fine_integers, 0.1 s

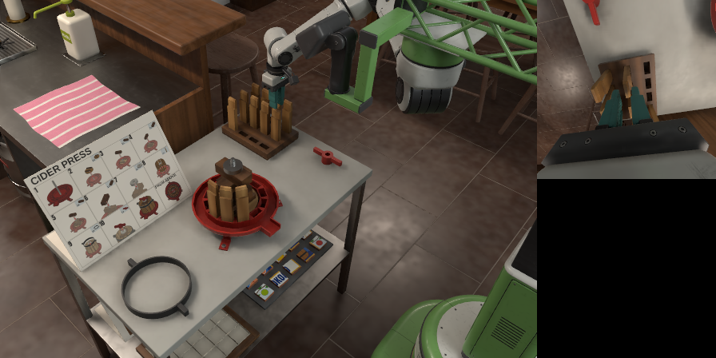R 850 -64 183, 0 0 -100, 1 100 0, 20. Base. Camera -80 1005 1172, 49 -54 -69, -74 -67 0
85041,-6366,18285,-177,-31415,-10,2006,0,0,0

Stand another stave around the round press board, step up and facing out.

85058,-6367,17746,-176,-31417,-6,2006,0,0,3
